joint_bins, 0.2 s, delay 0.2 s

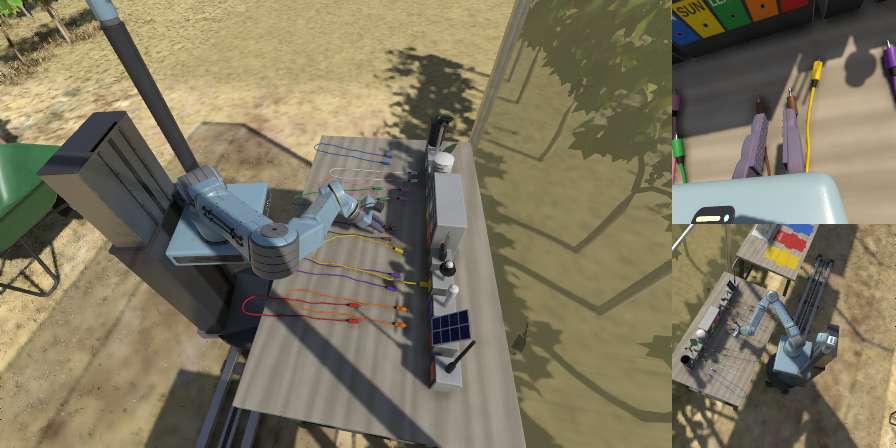R joints 52 76 71 129 61 -88 132, 592 -44 45, 75 -17 -64, -21 -98 1, 19. Torso joints 520. Camera 492 -643 812, -4 63 -77, 100 0 -6

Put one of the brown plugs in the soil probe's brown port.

128 130 129 128 129 125 129 66 129
